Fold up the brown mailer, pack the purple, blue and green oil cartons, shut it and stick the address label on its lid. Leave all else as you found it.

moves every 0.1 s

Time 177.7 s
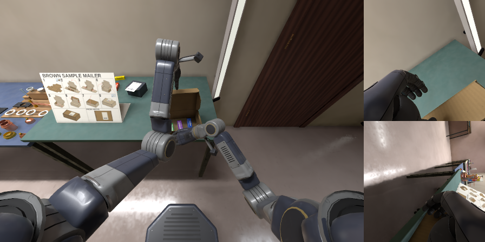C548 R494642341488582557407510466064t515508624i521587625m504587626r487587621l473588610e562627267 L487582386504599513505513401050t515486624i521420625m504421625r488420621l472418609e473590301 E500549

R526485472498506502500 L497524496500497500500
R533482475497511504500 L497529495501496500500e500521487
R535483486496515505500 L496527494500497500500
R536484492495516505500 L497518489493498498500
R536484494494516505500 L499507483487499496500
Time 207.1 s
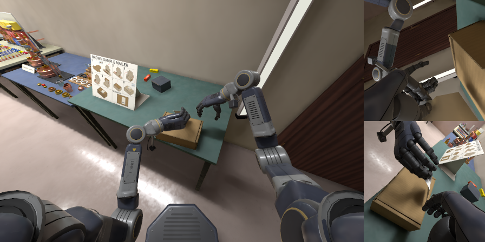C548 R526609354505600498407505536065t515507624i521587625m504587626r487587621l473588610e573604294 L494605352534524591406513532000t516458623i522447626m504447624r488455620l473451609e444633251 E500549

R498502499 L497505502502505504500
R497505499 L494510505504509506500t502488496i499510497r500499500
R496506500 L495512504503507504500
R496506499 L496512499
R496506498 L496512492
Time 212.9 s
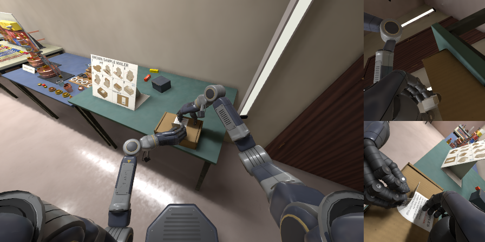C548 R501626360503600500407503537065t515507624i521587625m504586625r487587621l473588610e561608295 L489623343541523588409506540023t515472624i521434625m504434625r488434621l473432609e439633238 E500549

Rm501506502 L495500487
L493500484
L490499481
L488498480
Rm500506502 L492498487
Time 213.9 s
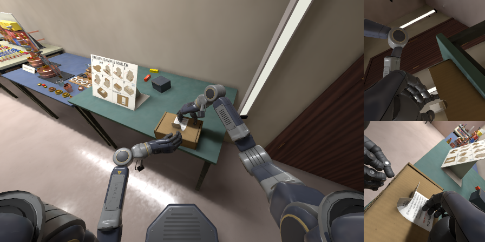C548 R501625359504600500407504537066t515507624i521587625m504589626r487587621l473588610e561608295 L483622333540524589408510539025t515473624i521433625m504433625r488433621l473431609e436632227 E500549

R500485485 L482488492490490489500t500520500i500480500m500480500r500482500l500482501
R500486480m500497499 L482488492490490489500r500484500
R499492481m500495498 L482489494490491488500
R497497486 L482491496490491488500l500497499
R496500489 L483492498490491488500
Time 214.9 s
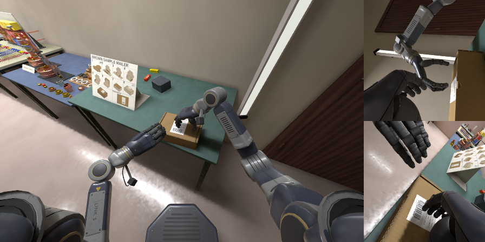C548 R498622346505600498407505536065t515507624i521587625m504587625r487587621l473588610e562612291 L463614330523545586417556493065t515493624i521413625m504413625r488413622l473411609e437628215 E500549

R498508492 L482494499489491489500
R499508494 L482493499490490489500
R499505496 L482493500490490488500
L483493500490491488500
L482493500490491489500
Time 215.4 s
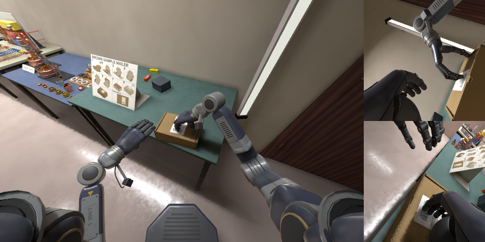C548 R497625343505600498407505536065t515507624i521587625m504587625r487587621l473588610e562614289 L453611330520557579435568467065t515493624i521413625m504413625r488413622l473411609e439628215 E500549

L483494499491491490500
L490496499494494493500
hold
L500499499
hold
R501499499
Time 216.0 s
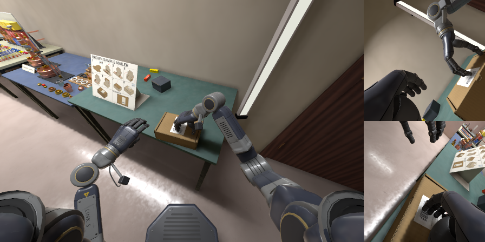C548 R497625343505600498407505536065t515507624i521587625m504587625r487587621l473588610e562614289 L448609330520563576445571455065t515493624i521413625m504413625r488413622l473411609e440629215 E500549

R505499499
R509500498
R507504498
R503507499
R501506500
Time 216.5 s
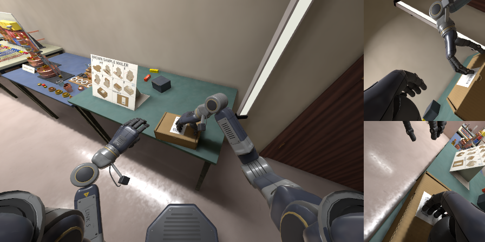C548 R500626343505600499407505536065t515507624i521587625m504586625r487587621l473588610e563615287 L448609330519562576445571456065t515493624i521413625m504413625r488413622l473411609e440629215 E500549

R501503499
R501496499
R498490500
R483490505
R470496509
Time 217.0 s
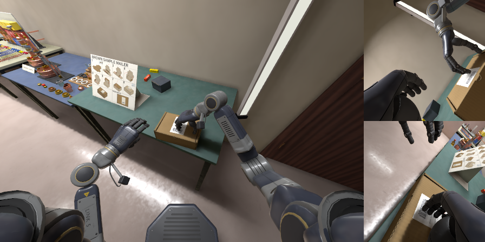C548 R497624344505600498407505536065t515507624i521587625m504587625r487587621l473588610e561613290 L448609330519563576445571456065t515493624i521413625m504413625r488413622l473411609e439629215 E500549

R477506507
R492513502
R500510499
R502503498
R501496499
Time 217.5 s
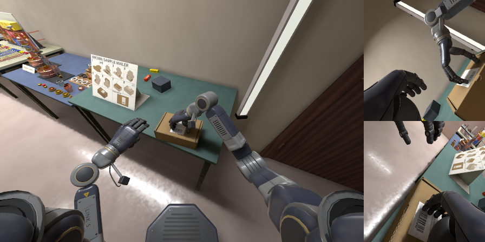C548 R491627347504600499407504536065t515507624i521587625m504587625r487587621l473588610e558613291 L448609330519562576445571456065t515493624i521413625m504413625r488413622l473411609e440629216 E500549

R502490501
R505490512
R509495523
R510498529e502484514
R510500528
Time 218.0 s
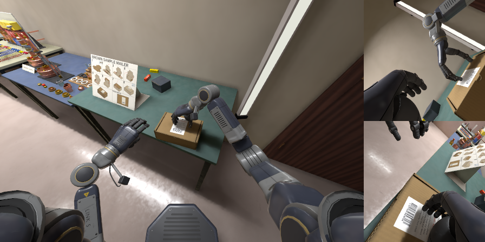C548 R494624355505600498407505536065t515507624i521587625m504587625r487587621l473588610e559607296 L448609330519563576445571456065t515493624i521413625m504413625r488413622l473411609e440628215 E500549

R507507518
R502513505 L500500499
R500510499
R501504498
R501498498
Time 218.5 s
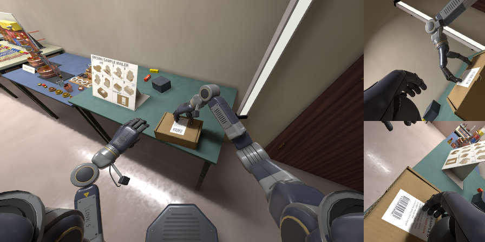C548 R496626360504600499407504536065t515507624i521587625m504586625r487587621l473588610e559607297 L448609330520562576445571456065t515493624i521413625m504413625r488413622l473411609e440628216 E500549

R504491497m500501501
R518490493
R532496488
R525507490
R509513495
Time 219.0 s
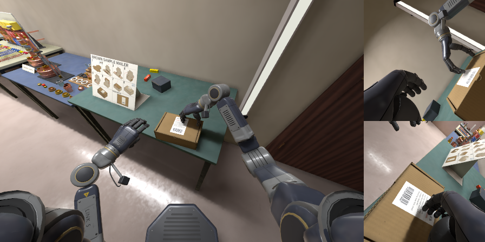C548 R505625356505600499407505537065t515507624i521587625m504587626r487587621l473588610e563609294 L448609330520562576445571456065t515493624i521413625m504413625r488413622l473411609e440628215 E500549

R500510499
hold
hold
hold
R506485496499501499500t500493500i500510500m500511501r500508500l500508497
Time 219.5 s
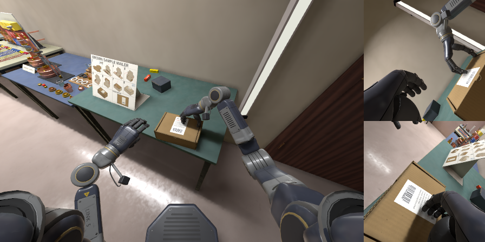C548 R505626356504600499407504536065t515507624i521586625m504586625r487587621l473588609e563610293 L448609330520562576445571456065t515493624i521413625m504413625r488413622l473411609e440629216 E500549

R513467492499502500500t500486500i500518499m500519500r500514500l499513495
R524463486501503502500i500513500m500515500r500513500
R535471479502504504500m500506500e521503488
R542477476502505505500
R543479476502506505500m500498500l500502499
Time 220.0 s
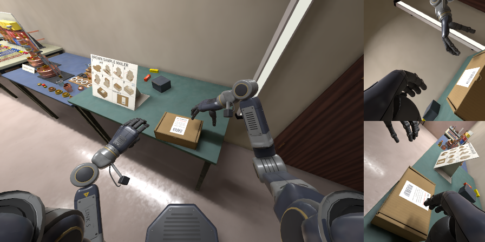C548 R522610347498600502410497543094t515493624i521602625m504602626r487602621l472599605e571610289 L448609330520562576445571456065t515493624i521413625m504413625r488413622l473411609e440629215 E500549

R542480476501506505500
R539482477501505505500e518504481
R524489486501503503500e514501488
R508496495
R500499499
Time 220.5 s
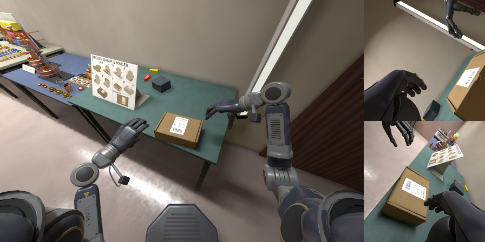C548 R535604340492600505413491549094t515493624i521602625m504601625r487602621l472601604e578613281 L448609330519563576445571456065t515493624i521413625m504413625r488413622l473411609e439629216 E500549

hold
hold
hold
hold
hold
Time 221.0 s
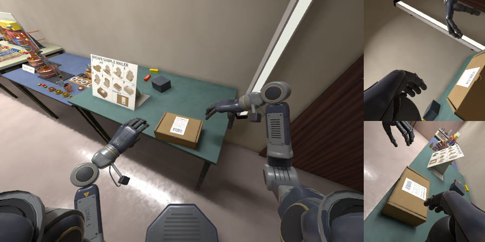C548 R535604340492600504413491549094t515493624i521602625m504601625r487602621l472601604e578613281 L448609330519563576445571456065t515493624i521413625m504413625r488413622l473411609e440629216 E500549

hold
hold
hold
hold
hold
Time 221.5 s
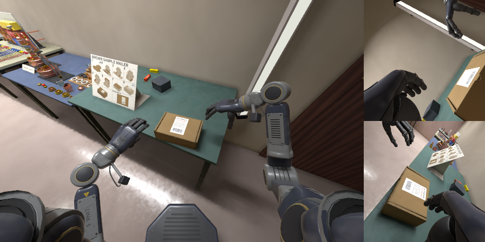C548 R535604340492600504413491549094t515493624i521602625m504601625r487602621l472601604e578613281 L448609330519563576445571456065t515493624i521413625m504413625r488413622l473411609e440629216 E500549

done
